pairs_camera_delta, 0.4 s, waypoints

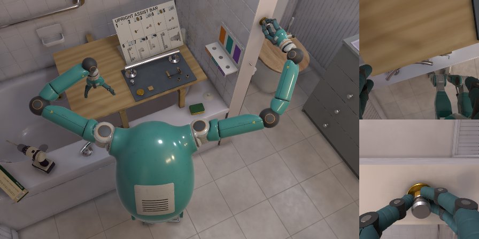R 423 -466 1476, -40 -78 48, 3 51 86, 12, tips 0 -15 145, 12 10 146, -12 17 147. L -439 -142 1672, -2 53 85, 100 -5 5, 126, tips 0 75 145, 12 -74 147, -12 -74 147. Base. Camera 2329, 2 -53 -85

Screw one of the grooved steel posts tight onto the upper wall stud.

R: position x=-4 y=+1 z=-1 rotation rx=-22.0 ry=-42.8 rz=+25.2 grip=-12 thumb thumb_x=+0 thumb_y=+17 thumb_z=-8 index index_x=+0 index_y=-12 index_z=-5 middle middle_x=+0 middle_y=-16 middle_z=-6 | L: position x=-1 y=+0 z=+0 rotation rx=+0.0 ry=+0.0 rz=+0.0 | base forward=+0 left=+0 turn_left=+0.0
